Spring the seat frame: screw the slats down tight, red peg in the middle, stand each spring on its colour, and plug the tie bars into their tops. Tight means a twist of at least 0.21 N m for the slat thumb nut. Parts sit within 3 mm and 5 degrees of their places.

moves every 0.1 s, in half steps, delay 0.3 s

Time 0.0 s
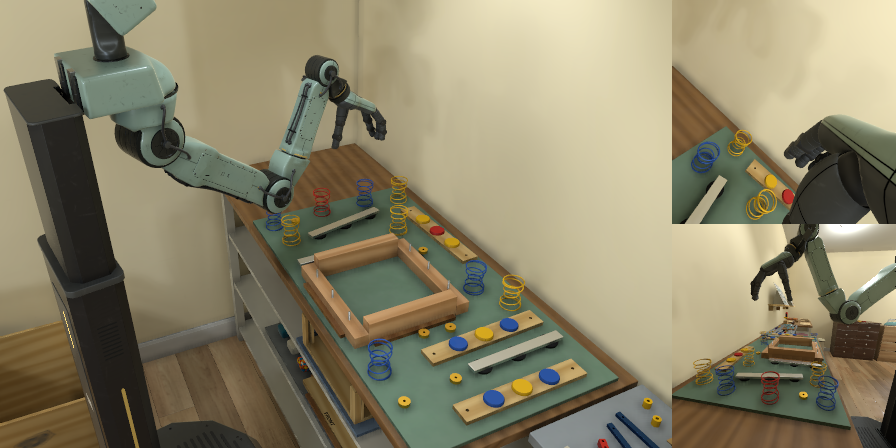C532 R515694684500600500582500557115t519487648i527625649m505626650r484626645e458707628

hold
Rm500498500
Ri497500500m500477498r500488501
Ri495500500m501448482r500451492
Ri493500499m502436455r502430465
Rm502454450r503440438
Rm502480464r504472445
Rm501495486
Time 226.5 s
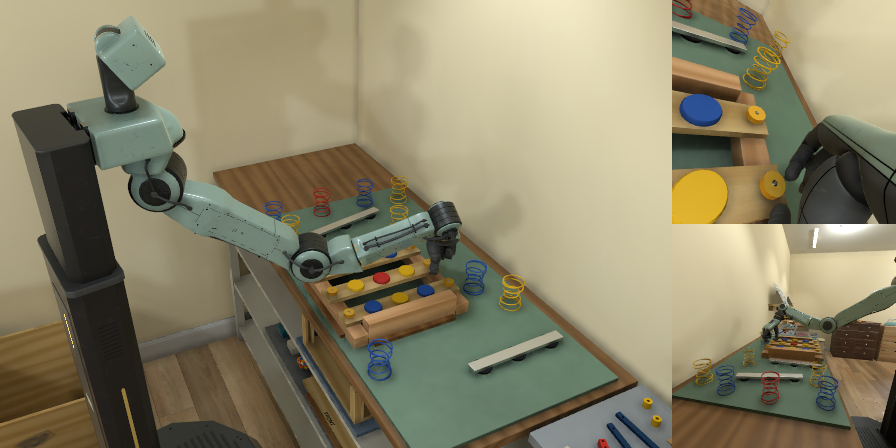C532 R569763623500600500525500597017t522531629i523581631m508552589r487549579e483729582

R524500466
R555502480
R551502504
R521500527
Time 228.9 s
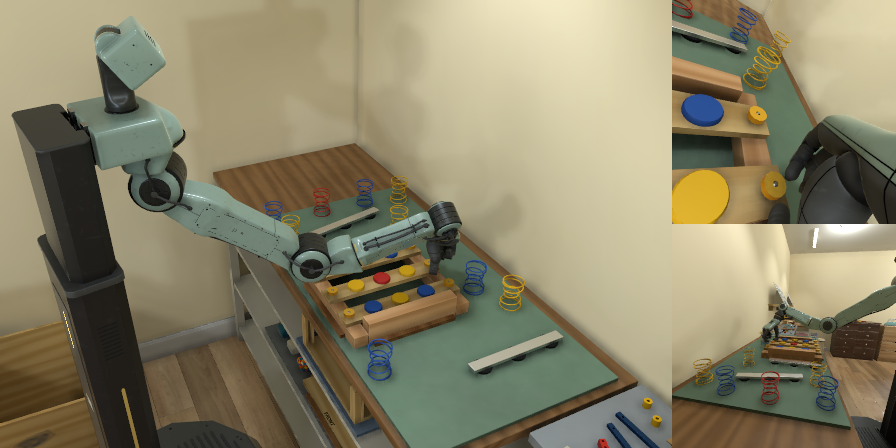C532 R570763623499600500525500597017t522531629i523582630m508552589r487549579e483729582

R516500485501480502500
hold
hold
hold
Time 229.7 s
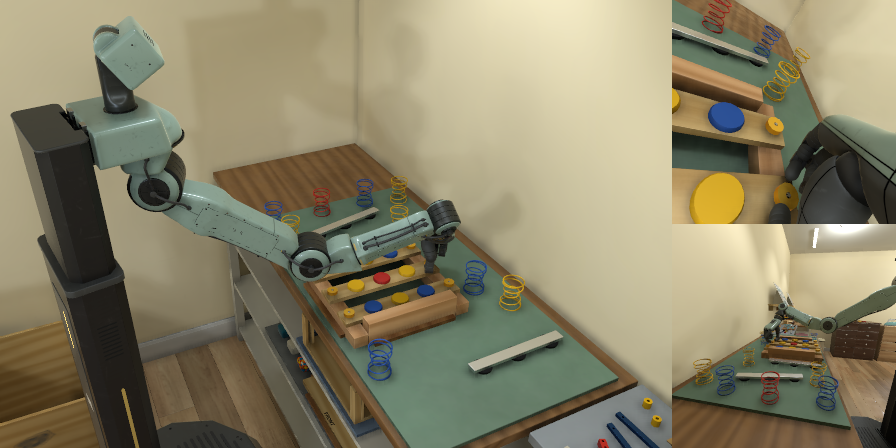C532 R565763623500600500512500599017t522531628i523582630m508552589r487549579e485728582

hold
hold
hold
R502500499t500503500i501497500
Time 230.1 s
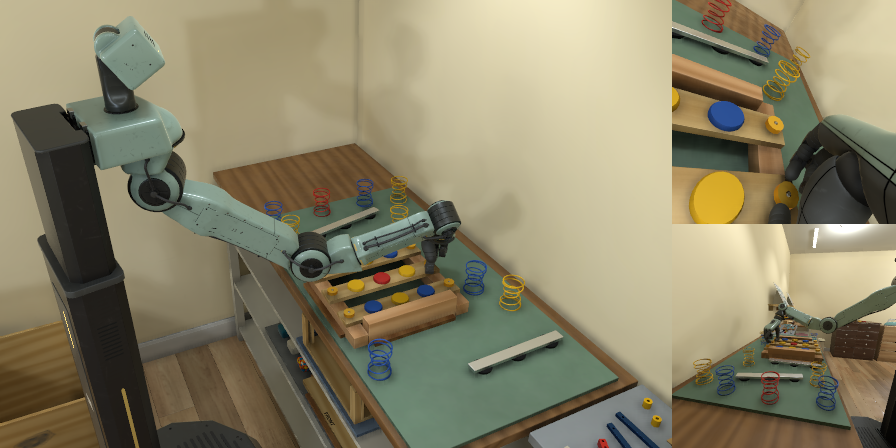C532 R565763623500600500512500599017t522531628i523582630m508552589r487549579e485728582

R503500498t500505500i501495500
hold
R500500500500502500500i500495500
R500500500500516500500t500500499i500497499
R500500500500530500500t500507497i501491496m500500497r500500497
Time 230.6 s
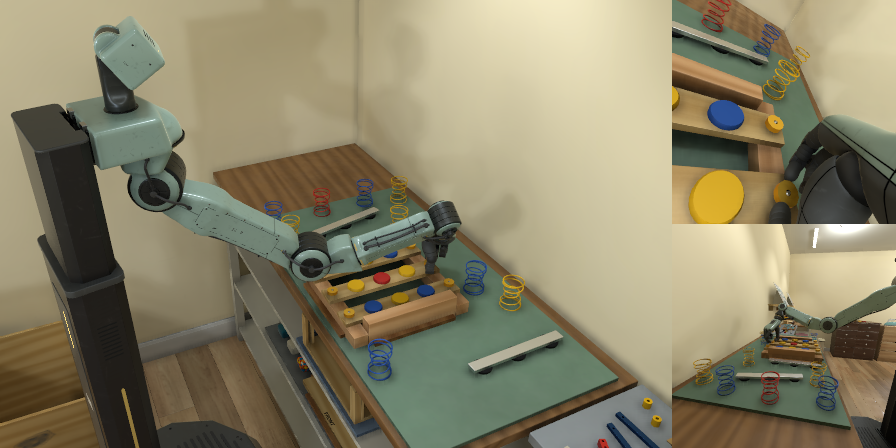C532 R566763622500600500512500599012t523534629i524578630m508552589r487549579e485727582

R499500498500536500500t501514494i502486493m500499496
R499498498499538498500t502515494i503486493r500500496
R500498500499538498500t503517493i503484492m500500496r500500497
R502500499500538500500m500500496r500500497
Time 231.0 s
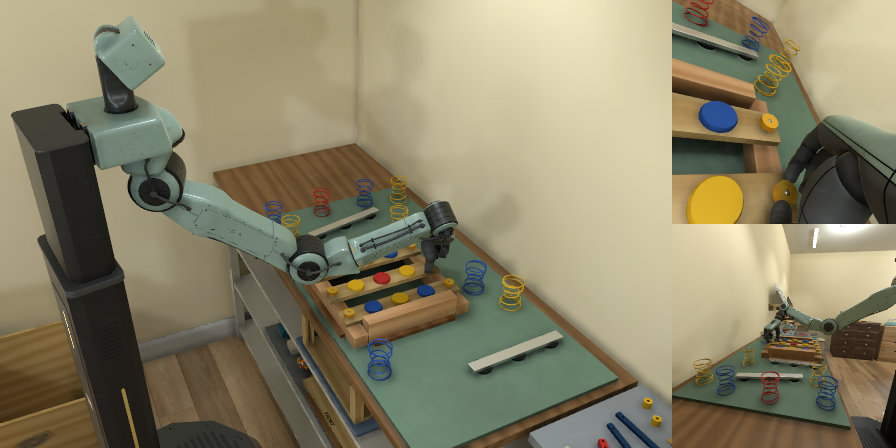C532 R566763622500600500527500596009t522535628i524576630m508552588r487549578e481733582

R502500499500538500500m500500496r500500497
R502500499500538500500m500500496r500501497
R502500499500538500500
R503500498500538500500m500500496r500501497
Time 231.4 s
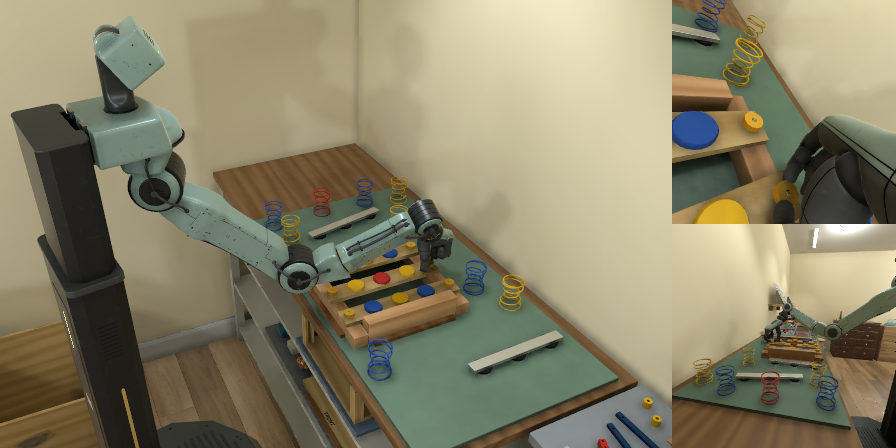C532 R566763622500600500553500585008t520536628i524576630m508552583r487549574e475739583

R503500498500538500500
R502500496499538498500t507517493m500501498r500501497
R502500496497540500500
R502500496498540501500m500502499r500502498
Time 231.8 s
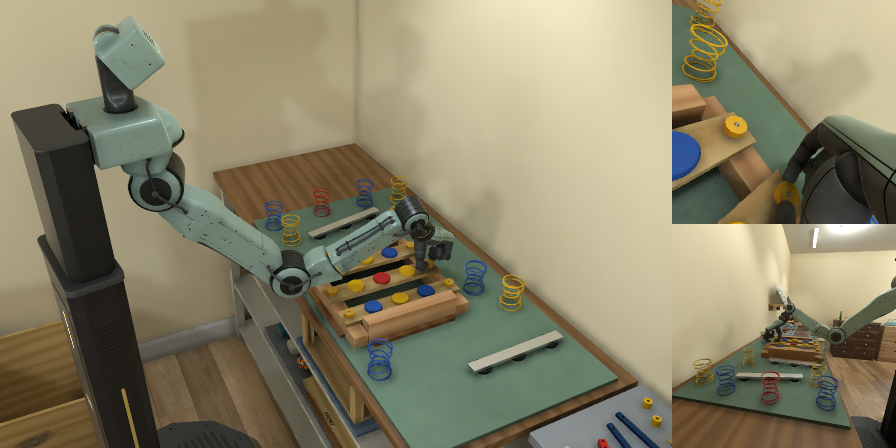C532 R566763622500600501574500567009t518536628i524576630m508552578r487550570e470744584

R502500496500540500500
R502500496499538498500t509517492m500501499
R502500496498530501500
R502500496498520501500
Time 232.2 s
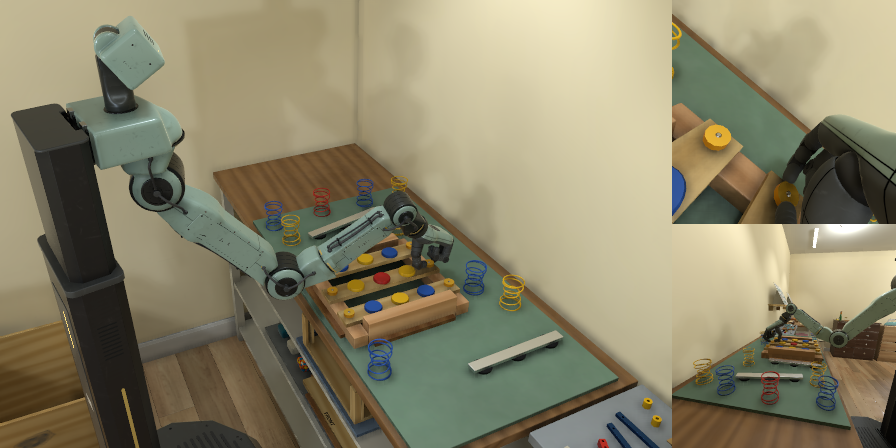C532 R566763622500600501590500544009t517536629i524576631m508553576r487552567e466746587

R502500496498516501500
R501502494498516501500t511518492
R501502494497516500500
R501502494499516498500
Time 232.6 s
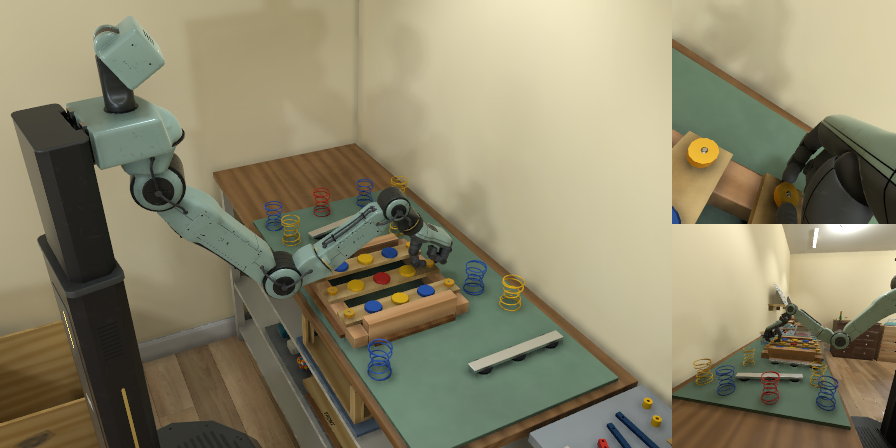C532 R566763622500600501596500527010t516536629i524576631m508554576r487552567e465747589

R501502494500512500500t512518492
hold
hold
R500500500500500500500
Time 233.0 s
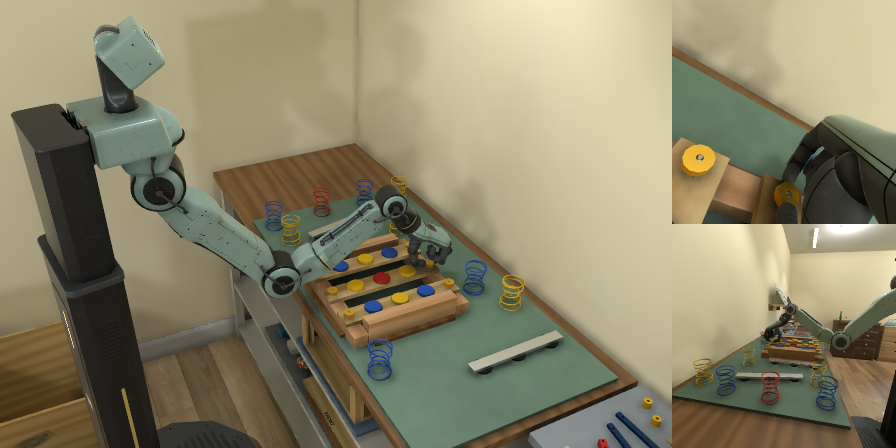C532 R566763622501600501598499518010t516536629i524576631m508554576r487552567e464747590

Rt513518491i502484492
hold
hold
R500500500500500500500
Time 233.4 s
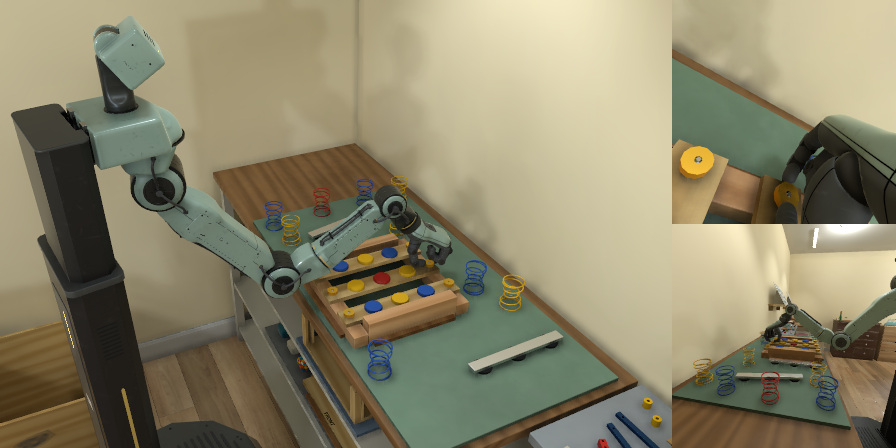C532 R566763622501600501598499519010t516536629i524576631m508554576r487552567e464747590

hold
hold
Rt513518492
Rt508513495i501488495
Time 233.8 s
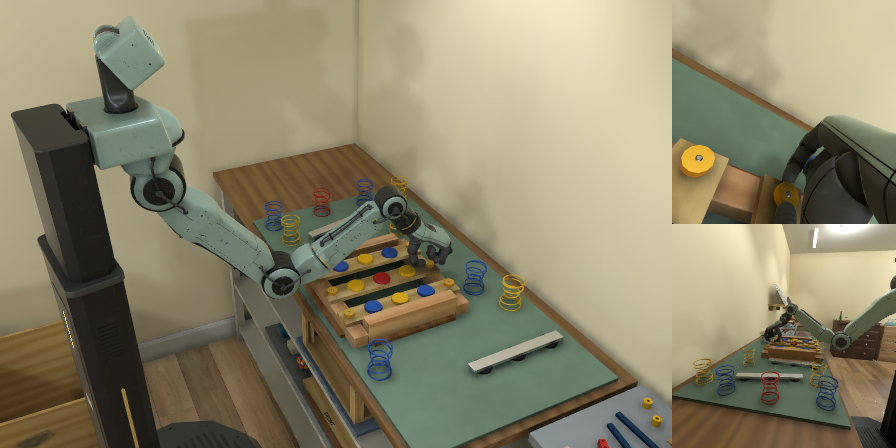C532 R566763622501600501598499521010t518536629i524576631m508554576r487552567e464748590

R502502499498508501500t501504499i500496499
R502502496497510502500t495500500i501500500
Ri500501500
R501504494498504501500t497499500i500502500
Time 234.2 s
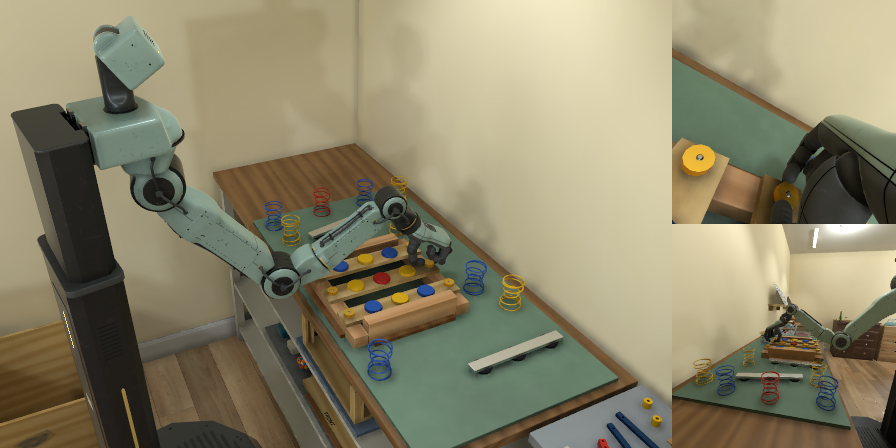C532 R566763623501600501598499520011t522535629i524576631m508554576r487552567e464747590

Rt498498500
R502502496t499496500i500504500
Rt499495500i500505499
Rt500497499m500500501r500499501
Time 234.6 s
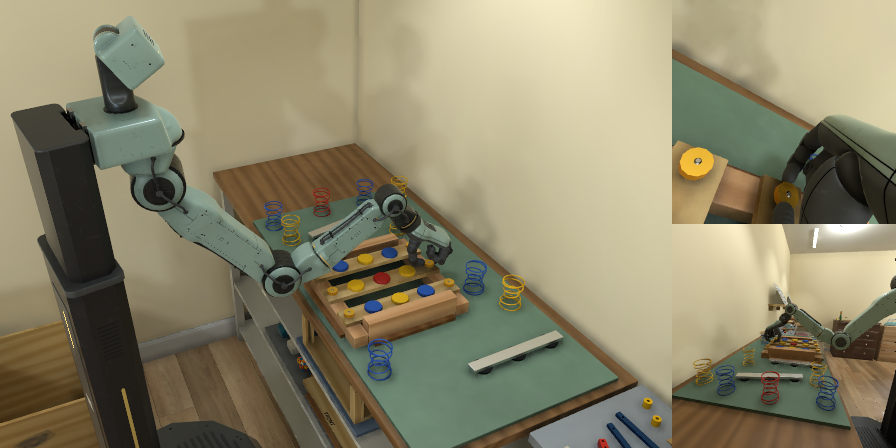C532 R565763622500600500599500516013t518534629i524578631m508554576r487552567e464747591

Rt502500499i499502499m500499506r500498506
Rt504501500i499500500m500500507r500496508
R500500503m500500507r500497508
R498498504m500500507r500499506
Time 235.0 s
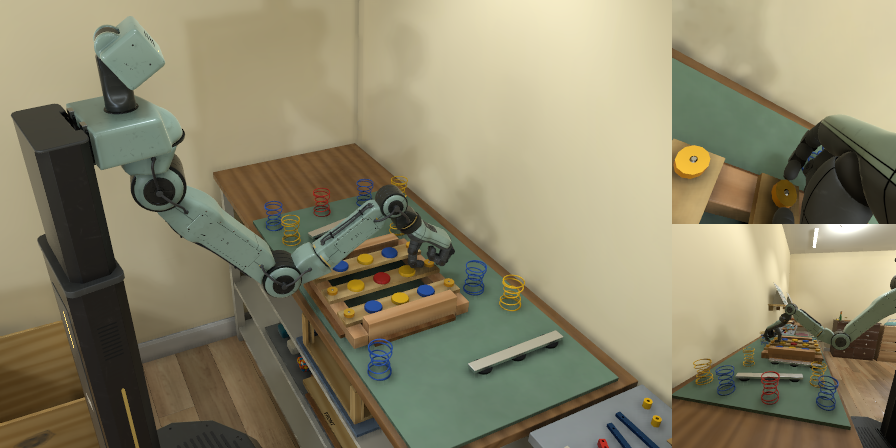C532 R566763622500600500599500516020t518529629i524583631m508554576r487551568e464747591

Rt501500500m500499506r500500504
Rt501500500r500500503
Rm500499502r500500502
Ri499500500
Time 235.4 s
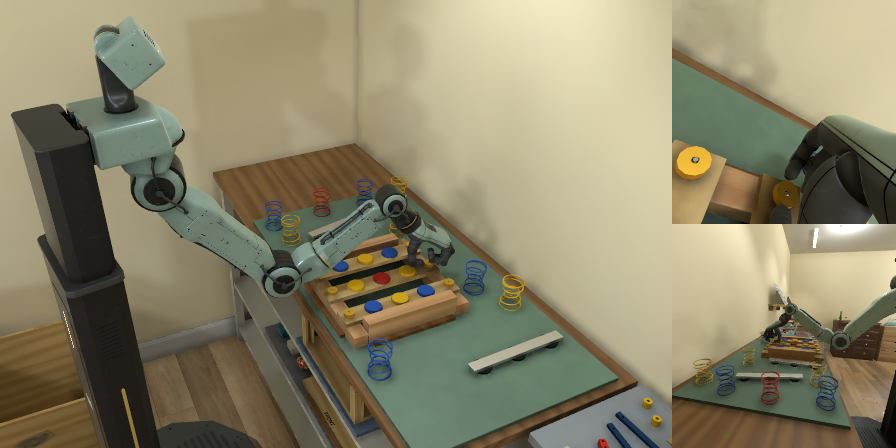C532 R566763622500600500599500516018t521530629i523583631m508553586r487548577e464747591

R502490499t500496500i499504500
R502474499t500492501i499507500
R509462495497496500500t497490506i498510505
R521456491493494498500t496489511i498509509
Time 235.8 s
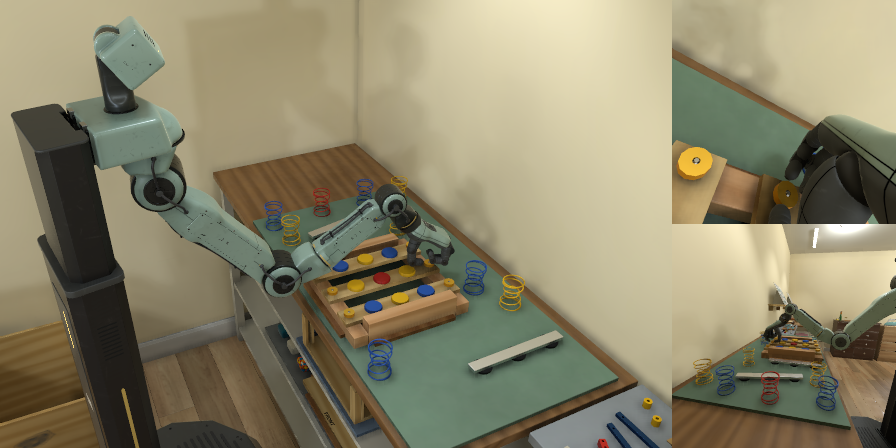C532 R566762622500600500599500516019t522530629i523583631m508552589r487548580e465747591

R531460488490492497500t497490514i498510515
R540468487489490499500t500491513i499506513
R545474486488488497500t503494508i500503508
R546478484486486495500t503497504i500504504
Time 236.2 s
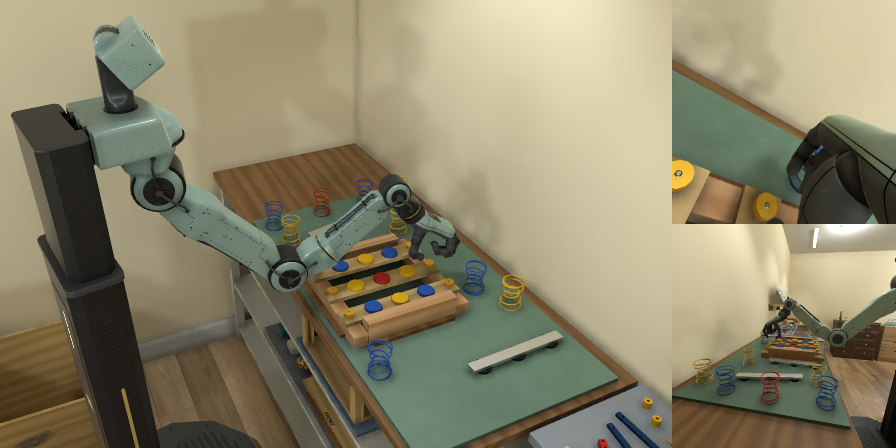C532 R570754620501600495598500520039t519516640i520596641m508552589r487548580e470742592

R545482483486488495500
R547484482486488495500t500499501
R547488482488488494500t499498500
R545490483488488494500t498498500
